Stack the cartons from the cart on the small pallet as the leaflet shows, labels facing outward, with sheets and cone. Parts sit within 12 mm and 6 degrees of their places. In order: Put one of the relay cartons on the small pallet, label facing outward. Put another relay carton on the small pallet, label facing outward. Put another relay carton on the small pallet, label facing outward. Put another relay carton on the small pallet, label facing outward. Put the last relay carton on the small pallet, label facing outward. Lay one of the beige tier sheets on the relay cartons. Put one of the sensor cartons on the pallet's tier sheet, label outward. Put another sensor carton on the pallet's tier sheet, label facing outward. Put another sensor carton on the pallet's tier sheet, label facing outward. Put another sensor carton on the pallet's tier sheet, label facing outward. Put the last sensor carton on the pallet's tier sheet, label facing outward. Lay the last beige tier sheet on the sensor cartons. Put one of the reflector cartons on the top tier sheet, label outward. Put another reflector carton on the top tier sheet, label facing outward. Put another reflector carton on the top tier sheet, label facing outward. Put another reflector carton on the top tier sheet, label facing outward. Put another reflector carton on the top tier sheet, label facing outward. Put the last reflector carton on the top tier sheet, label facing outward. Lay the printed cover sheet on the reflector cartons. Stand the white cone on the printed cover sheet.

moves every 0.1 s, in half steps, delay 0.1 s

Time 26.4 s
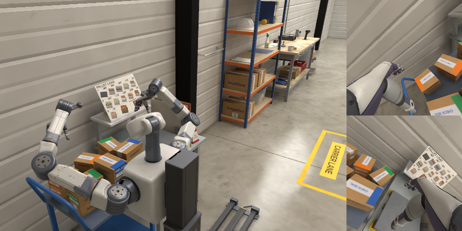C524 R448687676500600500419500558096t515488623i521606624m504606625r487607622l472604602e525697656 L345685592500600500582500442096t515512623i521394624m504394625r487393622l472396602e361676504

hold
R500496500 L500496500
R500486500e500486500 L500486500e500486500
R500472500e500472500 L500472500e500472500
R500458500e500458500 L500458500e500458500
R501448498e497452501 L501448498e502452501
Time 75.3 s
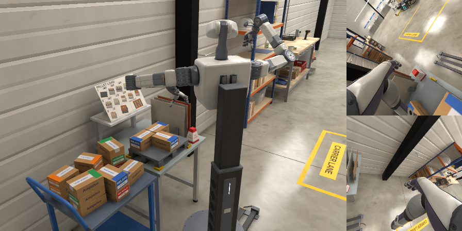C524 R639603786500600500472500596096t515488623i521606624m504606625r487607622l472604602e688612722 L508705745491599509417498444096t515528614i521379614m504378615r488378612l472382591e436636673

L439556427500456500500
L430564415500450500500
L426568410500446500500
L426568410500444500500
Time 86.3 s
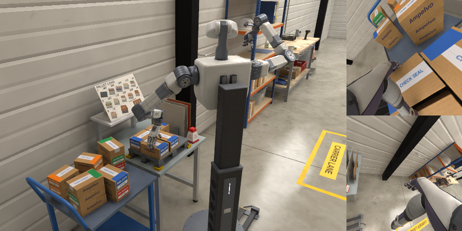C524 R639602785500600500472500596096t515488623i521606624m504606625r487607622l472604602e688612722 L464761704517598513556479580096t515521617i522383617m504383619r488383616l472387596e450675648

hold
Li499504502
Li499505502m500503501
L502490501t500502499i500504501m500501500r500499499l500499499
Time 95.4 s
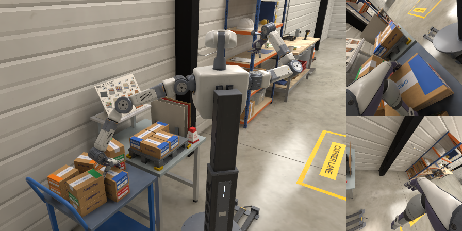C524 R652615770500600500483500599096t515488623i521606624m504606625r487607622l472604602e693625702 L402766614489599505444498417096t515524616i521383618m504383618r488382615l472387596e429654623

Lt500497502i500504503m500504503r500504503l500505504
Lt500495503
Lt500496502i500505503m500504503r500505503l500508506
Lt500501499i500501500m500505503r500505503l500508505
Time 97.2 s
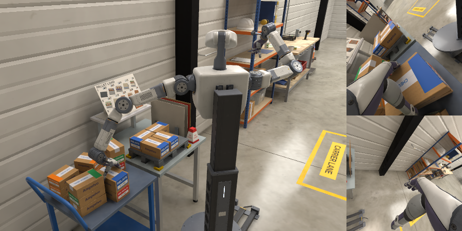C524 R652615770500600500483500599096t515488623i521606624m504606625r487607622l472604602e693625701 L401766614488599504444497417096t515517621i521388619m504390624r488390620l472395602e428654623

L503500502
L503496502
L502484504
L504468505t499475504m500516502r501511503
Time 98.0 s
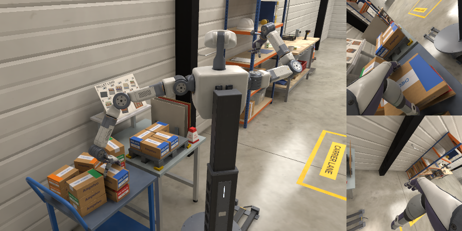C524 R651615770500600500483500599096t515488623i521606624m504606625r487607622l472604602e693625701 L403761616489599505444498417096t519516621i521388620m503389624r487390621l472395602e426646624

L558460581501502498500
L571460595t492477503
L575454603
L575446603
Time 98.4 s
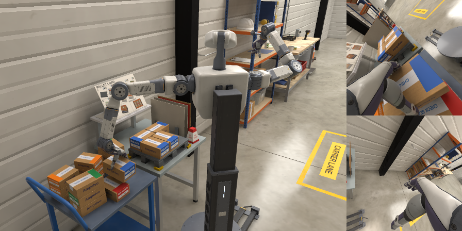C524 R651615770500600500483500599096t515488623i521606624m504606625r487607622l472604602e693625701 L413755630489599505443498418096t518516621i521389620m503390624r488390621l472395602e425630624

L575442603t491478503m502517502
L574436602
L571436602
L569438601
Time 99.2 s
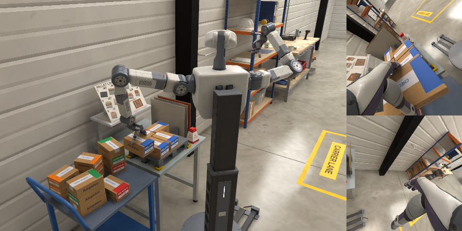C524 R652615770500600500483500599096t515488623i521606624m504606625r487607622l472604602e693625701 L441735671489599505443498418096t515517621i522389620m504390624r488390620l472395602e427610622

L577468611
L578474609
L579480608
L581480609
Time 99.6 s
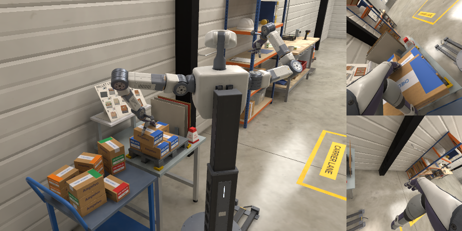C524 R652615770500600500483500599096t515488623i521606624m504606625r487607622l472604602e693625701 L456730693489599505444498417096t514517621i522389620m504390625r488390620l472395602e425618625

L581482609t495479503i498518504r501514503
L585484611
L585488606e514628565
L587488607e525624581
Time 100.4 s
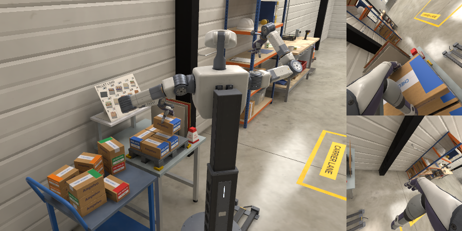C524 R652615771500600500483500599096t515488623i521606624m504606625r487607622l472604602e693625701 L489728735490599505444498417096t515517621i521389620m504390625r488390620l472395602e431663649

L568514584t496479503i498518505e558558585
L551526566e552544565
L532536548e540532541
L514540530503502499500e528524524
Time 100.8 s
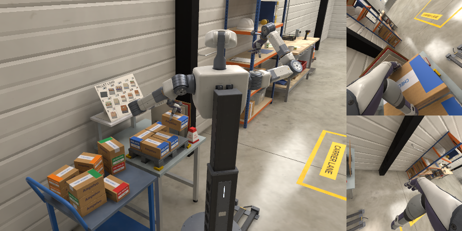C524 R652615771500600500483500599096t515488623i521606624m504606625r487607622l472604602e693625701 L502732752489599504443497418096t516517621i521389620m504390625r488390621l472395602e442676666

L504530517e515516509
L501514503e505506503
L501498498
hold
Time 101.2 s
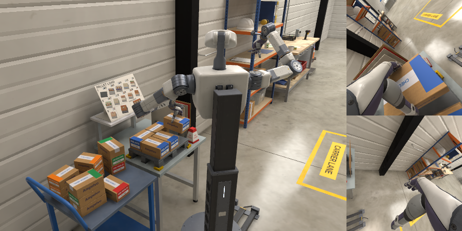C524 R652615771500600500483500599096t515488623i521606624m504606625r487607622l472604602e693625701 L504740757490599505442498418096t517517621i521389620m504390625r488390621l472395602e446680669

hold
Lt493479503i499519505m502517502r502515504
hold
hold
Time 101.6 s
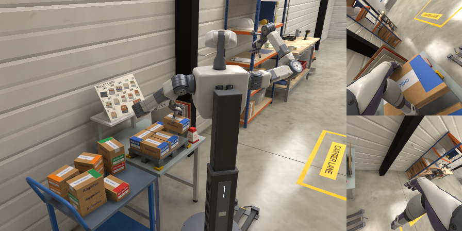C524 R652615771500600500483500599096t515488623i521606624m504606625r487607622l472604602e693625701 L504739757489599506442498418096t517517621i521389620m504390625r488390621l472395602e446680669

L499490497
hold
hold
hold
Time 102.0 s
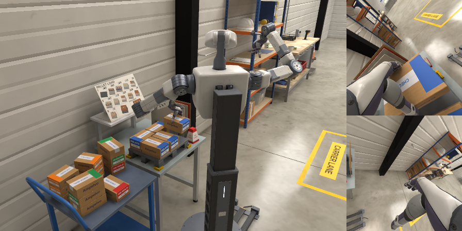C524 R652615771500600500483500599096t515488623i521606624m504606625r487607622l472604602e693625701 L504739757490599506442499418096t517517621i521389620m504390625r488390621l472395602e446680669

L501512498
L498532499498500499500
L497550498497502498500
L494554499498502496500
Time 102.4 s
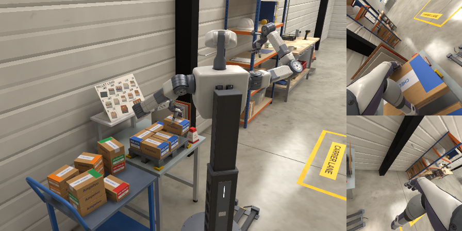C524 R652615771500600500483500599096t515488623i521606624m504606625r487607622l472604602e693625701 L504744757490599505442498418096t517517621i521389620m504390625r488390621l472395602e447681669

L494558499498502496500
L495556497498502496500
L496548500499502497500
L498540499
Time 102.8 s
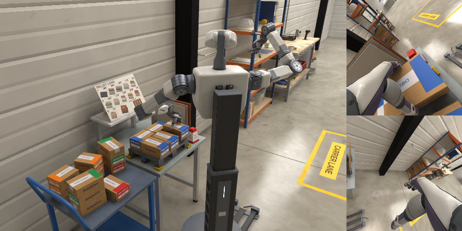C524 R652615771500600500483500599096t515488623i521606624m504606625r487607622l472604602e693625701 L502757757493600503441498419096t517517621i521389620m504390625r488390621l472395602e450684669

L498530499t492478503m502517502r502516504
L498526499500500500500t493483503i499514504m502513501r501510502
L500514500t498495502i500505502m501504501r500504501
Lt500501499i500499499m500499499r500499499l500499499
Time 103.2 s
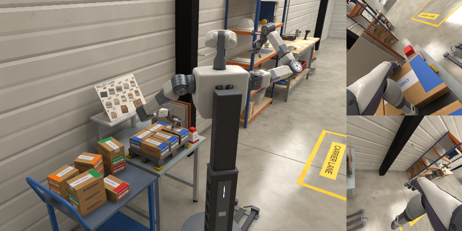C524 R652615771500600500483500599096t515488623i521606624m504606625r487607622l472604602e693625701 L502764757493600503441498419096t516517621i521389620m505390625r488390621l472395602e452686670

Lt501502498i500497498m500497498r500497498l500496497
Lt501502498i500495497m500495497r500495497l500494496
Ll499494496
Lt500503499i500499500m500496498r500496498l499495496
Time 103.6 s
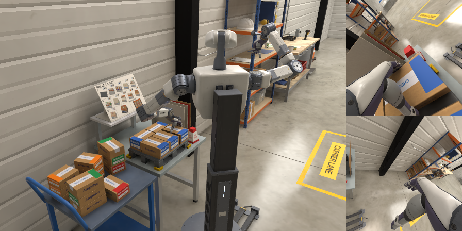C524 R652615770500600500483500599096t515488623i521606624m504606625r487607622l472604602e693625701 L502764757493600503441498420096t517521618i521385618m505386622r488386618l473393600e453687670

Lt499501499i500502502m500497498r500496498l500495496
Li500502502m499499498r500498498l500496497
L500496500492500505500i500501501
L502492501487500510500t499499500
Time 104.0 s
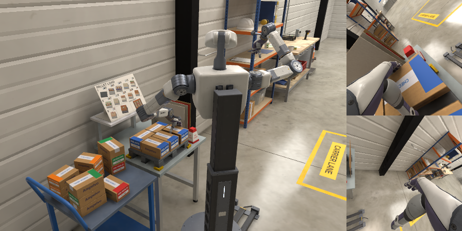C524 R652615770500600500483500599096t515488623i521606624m504606625r487607622l472604602e693625701 L502764757493600503441498420096t516523617i521385619m504383620r488383616l472387596e453687670

L502488504482498515500
L502488504480498514500
L498490496484500511500
L491494488490500508500
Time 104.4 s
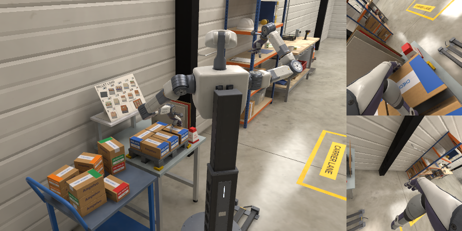C524 R652615770500600500483500599096t515488623i521606624m504606625r487607622l472604602e693625701 L502762757484598490442483420096t515522617i521385619m504384620r488383616l472387596e455686675

L485498479495500504500
L480500476
L484500481
Li500504501m501502500
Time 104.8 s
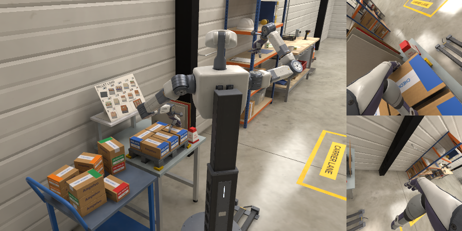C524 R652615770500600500483500599096t515488623i521606624m504606625r487607622l472604602e693625701 L499761753482598487443479421096t515522617i521383618m504383619r488383616l472387596e453684675

Li500504502m501502501
Li500505502
hold
L500490500t500506497i500497497m500495496r500494496l499495495
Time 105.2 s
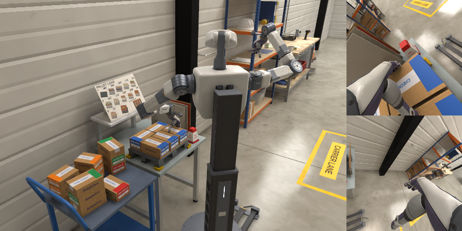C524 R652615771500600500483500599096t515488623i521606624m504606625r487607622l472604602e693625701 L499761753482598487443479421096t515522617i521384618m504384620r488383616l472387596e452684674

L501472503t498506497i500495496m500494495
L504456505503500499500i500495496m500494495r500496497
L504452505507500497500t500502498m500498498
L503458502513502494500
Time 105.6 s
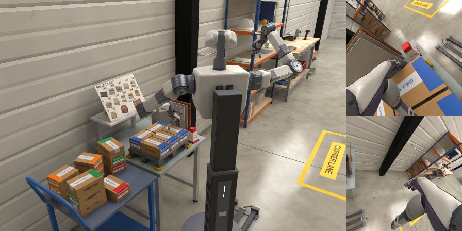C524 R652615770500600500483500599096t515488623i521606624m504606625r487607622l472604602e693625701 L499755753482598488443480421096t514527615i521379614m504378615r488378612l472384594e451683674

L501468498519502493500
L499478494521502492500m500500501
L498484496521500492500
L498490499516500493500
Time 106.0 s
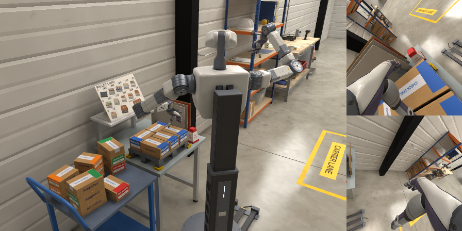C524 R652615770500600500483500599096t515488623i521606624m504606625r487607622l472604602e693625701 L500749754487599501441493420096t515528614i521379614m504378615r488378612l472384594e447681669

L498496499
hold
hold
hold
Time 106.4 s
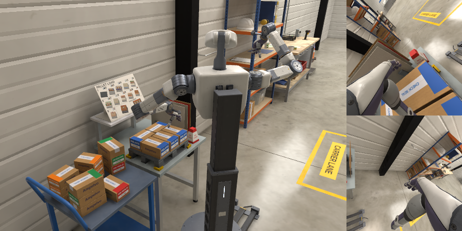C524 R652615770500600500483500599096t515488623i521606624m504606625r487607622l472604602e693625701 L500748754489599506441498419096t515528614i521379614m504378616r488378612l472384594e445681666

hold
hold
hold
L500502500
hold
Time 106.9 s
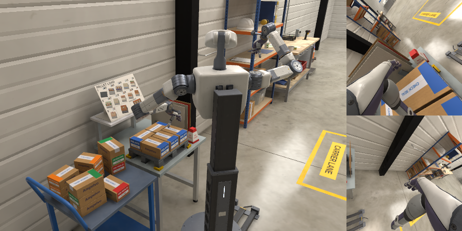C524 R652615770500600500483500599096t515488623i521606624m504606625r487607622l472604602e693625701 L499748754489599506441498419096t515528614i521379614m504378616r488378612l472384594e445681666

hold
hold
R500498500 L500498500e498494503
R500490500e500490500 L500490500e498484503
R500474500e500474500 L500474500e498468503
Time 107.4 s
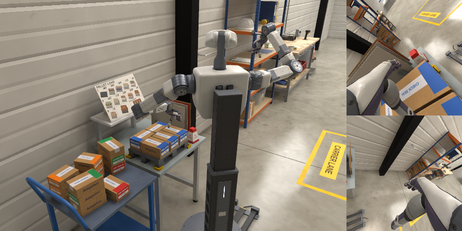C524 R652615770500600500483500599096t515488623i521606624m504606625r487607622l472604602e693625701 L500748754489599506441498419096t515528614i521379614m504378616r488378612l472384594e445681666

R500458500e500458500 L500458500e499456502
R500450500e499452502 L500448500e500450500
R501452498e501452498 L500452500e500452500
R500464500e502462497 L500466500e500464500
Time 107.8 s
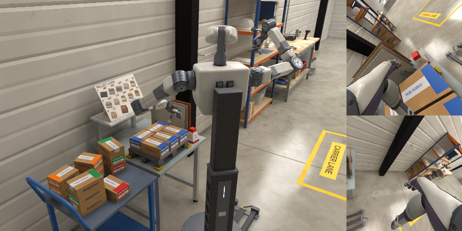C524 R652608770500600500483500599096t515488623i521606624m504606625r487607622l472604602e693618702 L500741754489599506441498419096t515528614i521379614m504378616r488378612l472384594e445673666

R500482500 L500484500e500480500
Le500494500
hold
hold
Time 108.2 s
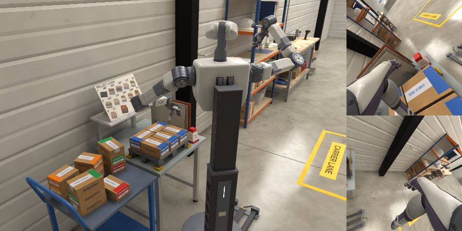C524 R652603770500600500483500599096t515488623i521606624m504606625r487607622l472604602e693613701 L500737754489599506441498419096t515528614i521379614m504378616r488378612l472384594e445668666

hold
hold
B500500502
B499501508
B497503517
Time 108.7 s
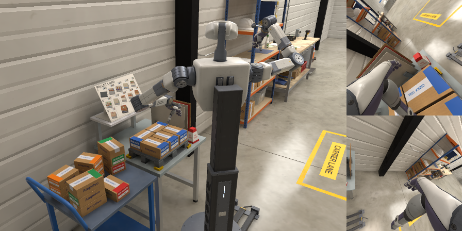C524 R652603770500600500483500599096t515488623i521606624m504606625r487607622l472604602e693613701 L499737754489599506441498419096t515528614i521379614m504378616r488378612l472384594e445668666

B495505528
B494506537
B493508546
B492510553
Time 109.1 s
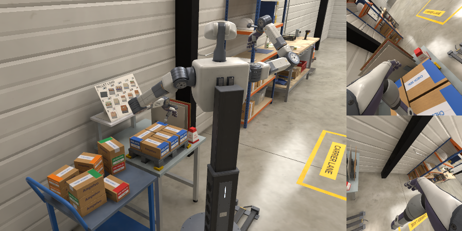C524 R641603775500600500476500597096t515488623i521606624m504606625r487607622l472604602e686613708 L490737747488599505447498415096t515528614i521379614m504378616r488378612l472384594e442668655

B491511561
B490513568
B490515573
B490517577
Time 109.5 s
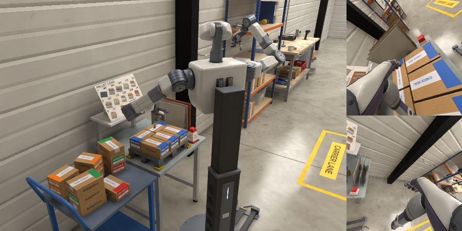C524 R612603781500600500460500592096t515488623i521606624m504606625r487607622l472604602e668613723 L468737728488599503462498407096t515528614i521379614m504378616r488378612l472384594e436668629

B490518581
B491520584
B492521586
B493521587
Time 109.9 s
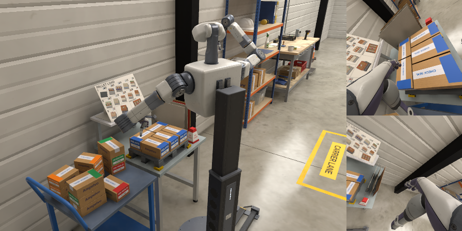C524 R570603781500600500440500580096t515488623i521606624m504606625r487607622l472604602e638613738 L442737696488599500484498401096t515528614i521379614m504378616r488378612l472384594e433668593

B495521586
B497521584
B497520580
B498519576
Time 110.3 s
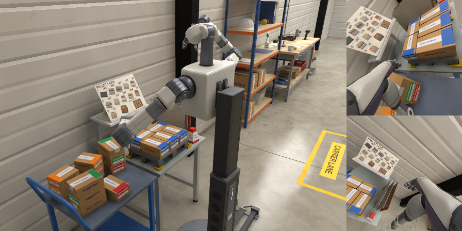C524 R524603771500600500422500563096t515488623i521606624m504606625r487607622l472604602e600613746 L421737658488599497509498400096t515528614i521379614m504378616r488378612l472384594e438668556

B500517571
B501515565
B502514559
B502512551
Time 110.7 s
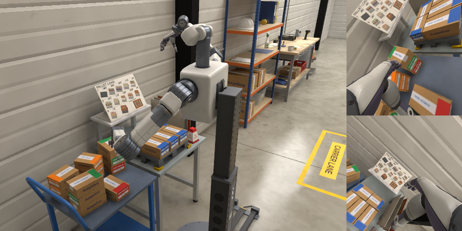C524 R487603756500600500411500545096t515488623i521606624m504606625r487607622l472604602e567613748 L410737623489599495530498405096t515528614i521379614m504378616r488378612l472384594e448668528

B502510543
B502507534
B501505525
B500503515
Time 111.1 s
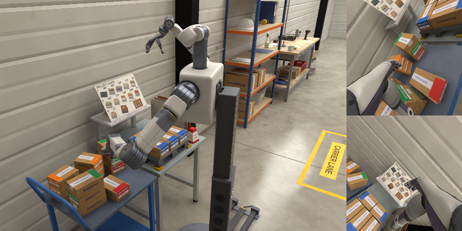C524 R465603743500600500406500534096t515488623i521606624m504606625r487607622l472604602e546613745 L406737602490599493542498409096t515528614i521379614m504378616r488378612l472384594e456668512

B501501506
hold
hold
hold
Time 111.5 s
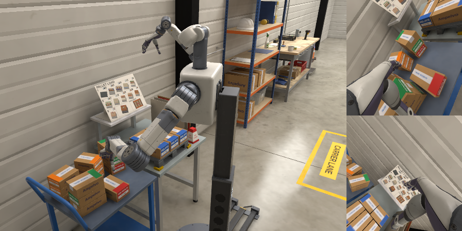C524 R461603741500600500405500531096t515488623i521606624m504606625r487607622l472604602e541613745 L405737598490599493544498410096t515528614i521379614m504378616r488378612l472384594e458668509

hold
hold
hold
Ri501500500r500489501l500498501
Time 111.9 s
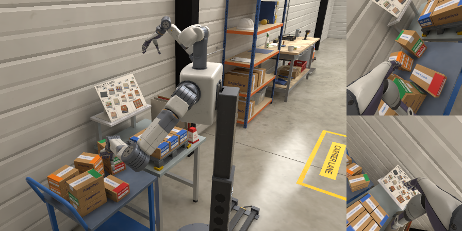C524 R461603741500600500405500531096t515488623i521606624m504606625r487607622l472604602e542613745 L405737598490599493544498410096t515528614i521379614m504378616r488378612l472384594e458668509

Ri502500500m501500500r500458494l502476507
Rm502500500r502436467l506446496
Ri502500500m502500500r503448447l507438468
Rr502477454l504461454
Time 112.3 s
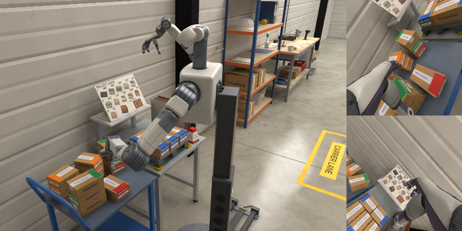C524 R461603741500600500405500531096t515488623i523605624m505606625r488564615l474579609e542613745 L405737598490599493544498410096t515528614i521379614m504378616r488378612l472384594e458668509

Rr501497475l502488462
Rr500500493
Rr500500498
Rr500500498l500500498
